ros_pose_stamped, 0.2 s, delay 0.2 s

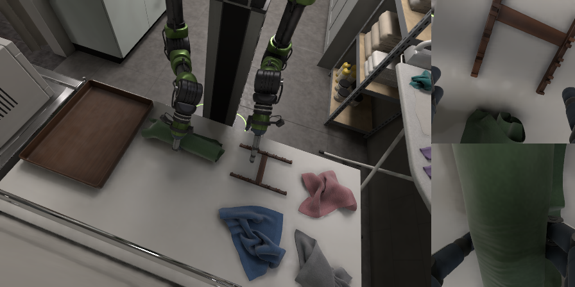R 495 -19 881, 0 0 -100, -100 5 0, 43, tips 0 -29 144, 12 32 146, -12 32 146. L 433 238 950, 14 3 -99, 95 26 15, 126, tips 0 75 145, 12 -74 147, -12 -74 146. Base. Camera 864 177 1628, -48 -8 -87, -32 94 9
right_pose: {position: {x: 0.4948, y: -0.0186, z: 0.8815}, orientation: {x: -0.688, y: 0.726, z: 0.002, w: 0.001}}
right_gripper: {position: 0.0433}
right_thumb: {thumb_x: 0.0000, thumb_y: -0.0287, thumb_z: 0.1437}
right_index: {index_x: 0.0115, index_y: 0.0315, index_z: 0.1463}
right_middle: {middle_x: -0.0115, middle_y: 0.0319, middle_z: 0.1464}
left_pose: {position: {x: 0.4331, y: 0.2381, z: 0.9501}, orientation: {x: 0.605, y: 0.793, z: 0.055, w: 0.049}}
left_gripper: {position: 0.1261}
left_thumb: {thumb_x: 0.0000, thumb_y: 0.0753, thumb_z: 0.1453}
left_index: {index_x: 0.0115, index_y: -0.0743, index_z: 0.1466}
left_middle: {middle_x: -0.0115, middle_y: -0.0737, middle_z: 0.1463}
base: {forward: 0.0000, left: 0.0000, turn_left: 0.000}

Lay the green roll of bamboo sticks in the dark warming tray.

right_pose: {position: {x: 0.4952, y: -0.0188, z: 0.8857}, orientation: {x: -0.688, y: 0.725, z: -0.012, w: 0.011}}
right_gripper: {position: 0.0284}
right_thumb: {thumb_x: 0.0000, thumb_y: -0.0024, thumb_z: 0.1345}
right_index: {index_x: 0.0115, index_y: 0.0075, index_z: 0.1399}
right_middle: {middle_x: -0.0115, middle_y: 0.0083, middle_z: 0.1399}
left_thumb: {thumb_x: 0.0000, thumb_y: 0.0752, thumb_z: 0.1454}
left_index: {index_x: 0.0115, index_y: -0.0743, index_z: 0.1462}
left_middle: {middle_x: -0.0115, middle_y: -0.0738, middle_z: 0.1463}
base: {forward: 0.0000, left: 0.0001, turn_left: 0.000}
